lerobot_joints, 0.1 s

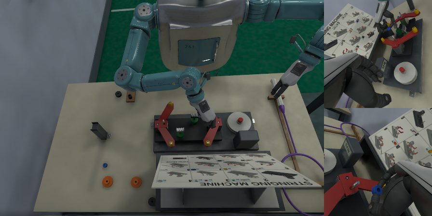R joints 82 20 -66 105 50 -85 45, 526 -2 198, 0 -1 -100, 87 50 -1, 8, tips 17 31 106, 18 63 107, 6 45 63. L joints 109 85 -83 125 101 -65 -3, 427 300 264, 0 0 -100, -73 69 0, 40, tips 15 -19 124, 24 -74 125, 6 -74 125. Torso joints 248. Base. Camera 868 -117 972, -47 -8 -88, 0 100 -9
{"right_j1.pos": 81.7, "right_j2.pos": 20.1, "right_j3.pos": -66.5, "right_j4.pos": 104.8, "right_j5.pos": 49.5, "right_j6.pos": -84.9, "right_j7.pos": 45.2, "right_grip.pos": 8, "right_thumb_x.pos": 17.3, "right_thumb_y.pos": 31.0, "right_thumb_z.pos": 106.1, "right_index_x.pos": 17.9, "right_index_y.pos": 62.9, "right_index_z.pos": 107.3, "right_middle_x.pos": 6.2, "right_middle_y.pos": 44.6, "right_middle_z.pos": 63.1, "left_j1.pos": 108.6, "left_j2.pos": 85.1, "left_j3.pos": -83.1, "left_j4.pos": 124.9, "left_j5.pos": 101.0, "left_j6.pos": -64.9, "left_j7.pos": -2.7, "left_grip.pos": 42, "left_thumb_x.pos": 15.3, "left_thumb_y.pos": -19.1, "left_thumb_z.pos": 124.1, "left_index_x.pos": 23.7, "left_index_y.pos": -73.9, "left_index_z.pos": 125.5, "left_middle_x.pos": 6.5, "left_middle_y.pos": -74.4, "left_middle_z.pos": 125.4, "t1.pos": 247.6, "forward.pos": 0.0, "left.pos": 0.0, "turn_left.pos": 0.0}

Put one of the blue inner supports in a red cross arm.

{"right_j1.pos": 82.8, "right_j2.pos": 15.3, "right_j3.pos": -68.7, "right_j4.pos": 104.3, "right_j5.pos": 47.9, "right_j6.pos": -86.4, "right_j7.pos": 49.6, "right_grip.pos": 0, "right_thumb_x.pos": 17.7, "right_thumb_y.pos": 35.7, "right_thumb_z.pos": 104.4, "right_index_x.pos": 18.1, "right_index_y.pos": 58.1, "right_index_z.pos": 105.4, "right_middle_x.pos": 6.2, "right_middle_y.pos": 44.7, "right_middle_z.pos": 63.1, "left_j1.pos": 108.6, "left_j2.pos": 85.1, "left_j3.pos": -83.1, "left_j4.pos": 124.9, "left_j5.pos": 101.0, "left_j6.pos": -64.8, "left_j7.pos": -2.7, "left_grip.pos": 42, "left_thumb_x.pos": 15.4, "left_thumb_y.pos": -18.9, "left_thumb_z.pos": 124.1, "left_index_x.pos": 23.7, "left_index_y.pos": -74.2, "left_index_z.pos": 125.3, "left_middle_x.pos": 6.5, "left_middle_y.pos": -74.2, "left_middle_z.pos": 125.6, "t1.pos": 247.6, "forward.pos": 0.0, "left.pos": -0.1, "turn_left.pos": 0.0}
